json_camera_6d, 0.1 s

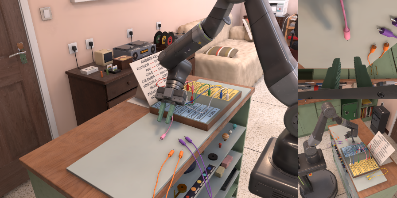R 56 78 943, -31 92 -25, 89 19 -41, 22. Base. Camera 562, -4 -90 -43
{"arm": {"position": [0.056, 0.078, 0.943], "rotation": [0.326, 0.351, 0.878, 0.894, 0.187, -0.406], "gripper": 0.022}, "base": [0.000, 0.000, 0.000]}

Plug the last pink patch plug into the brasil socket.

{"arm": {"position": [0.054, 0.088, 0.943], "rotation": [0.352, 0.355, 0.866, 0.890, 0.161, -0.427], "gripper": 0.022}, "base": [0.000, 0.000, 0.000]}
